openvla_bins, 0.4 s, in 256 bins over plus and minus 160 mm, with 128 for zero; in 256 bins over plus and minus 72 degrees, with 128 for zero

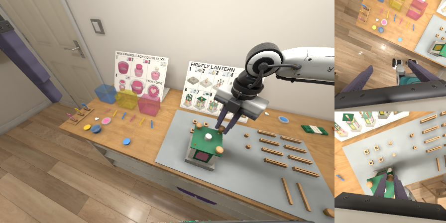R 216 65 438, 0 70 71, 68 52 -52, 24. L -300 -23 218, 0 70 71, 98 -16 15, 128. Base. Camera 543, 0 -70 -72

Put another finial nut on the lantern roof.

126 134 132 128 128 128 27 128 128 128 128 128 128 255 128 128 128
